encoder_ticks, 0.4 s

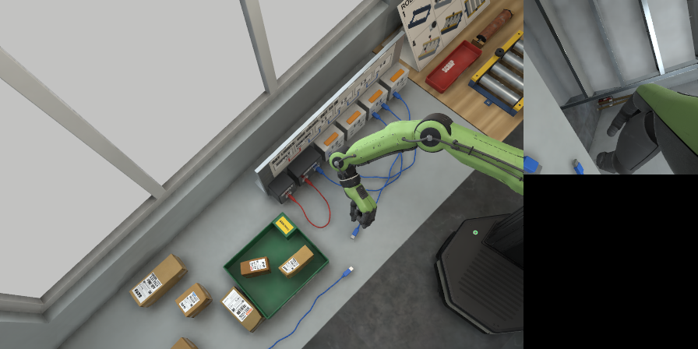R joints -46 91 55 82 14, 350 -557 151, 57 18 -80, 2 97 23, 14, tips 15 27 125, 15 68 126, 6 43 74, -10 40 66. Torso joints 717. Base. Camera 681 -411 1621, -17 -32 -93, -62 77 -15
1525,3088,2675,2978,2209,14,15,27,125,15,68,126,6,43,74,-10,40,66,717,0,0,2048

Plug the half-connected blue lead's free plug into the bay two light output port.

1527,3090,2669,2988,2212,14,15,27,125,15,68,126,6,43,74,-10,40,66,669,0,0,2048
